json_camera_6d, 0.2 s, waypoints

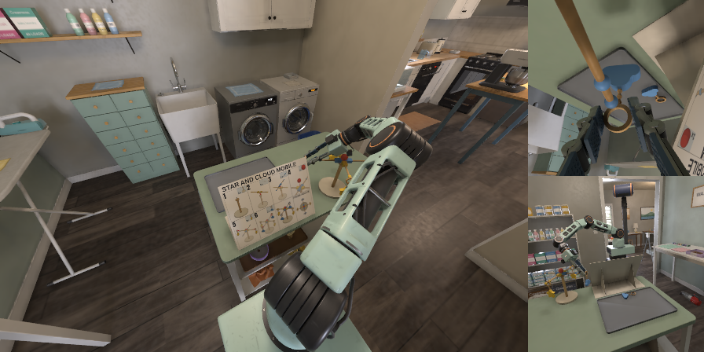R 226 -87 886, -64 39 66, -3 85 -53, 35. Base. Head -27 44. Camera 1589, 0 -72 -70
{"arm": {"position": [0.226, -0.087, 0.886], "rotation": [0.768, 0.360, 0.530, -0.032, 0.848, -0.529], "gripper": 0.035}, "base": [0.000, 0.000, 0.000], "head": [-0.470, 0.769]}

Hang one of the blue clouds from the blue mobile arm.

{"arm": {"position": [0.229, -0.087, 0.886], "rotation": [0.771, 0.355, 0.529, -0.031, 0.850, -0.525], "gripper": 0.021}, "base": [0.000, 0.000, 0.000], "head": [-0.470, 0.769]}
